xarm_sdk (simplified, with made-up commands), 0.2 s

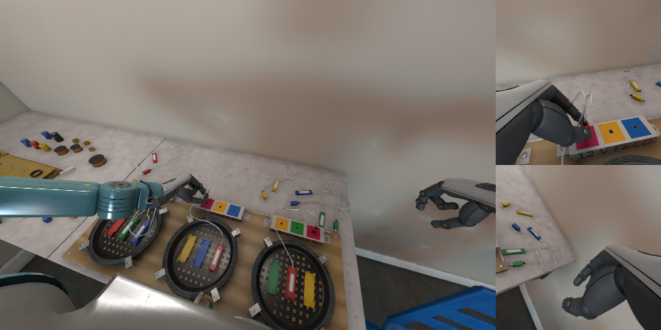R 438 -331 170, 0 0 -100, 91 42 0, 14, tips 15 27 125, 15 67 125, 7 43 74. L 389 234 60, 11 -59 -80, -99 -17 -1, 1, tips 14 -36 125, 16 -58 127, 7 -45 64. Base. Head 16 48. Camera 162 22 524, 64 18 -74, 27 -96 0
right.set_servo_cartesian([437.9, -330.8, 169.6, -179.9, -0.2, 115.1])
right.set_gripper_position(121)
right.move_thumb(15.2, 26.6, 124.6)
right.move_index(15.0, 67.5, 124.9)
right.move_middle(6.7, 43.1, 73.7)
left.set_servo_cartesian([389.0, 234.3, 60.2, -179.4, -36.9, -80.6])
left.set_gripper_position(6)
left.move_thumb(14.4, -35.8, 125.1)
left.move_index(16.0, -58.1, 126.6)
left.move_middle(6.9, -44.8, 63.6)
base.move(0.0, 0.0, 0.0)
head.move(15.9, 47.9)

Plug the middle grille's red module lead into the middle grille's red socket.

right.set_servo_cartesian([437.7, -330.5, 169.8, -179.9, -0.2, 115.1])
right.set_gripper_position(124)
right.move_thumb(15.6, 26.5, 124.5)
right.move_index(14.8, 67.3, 124.9)
right.move_middle(6.6, 43.2, 74.0)
left.set_servo_cartesian([389.0, 234.3, 54.2, -179.4, -36.9, -80.6])
left.set_gripper_position(0)
left.move_thumb(16.2, -47.7, 121.3)
left.move_index(17.0, -46.4, 122.8)
left.move_middle(6.8, -44.8, 63.8)
head.move(15.7, 47.9)
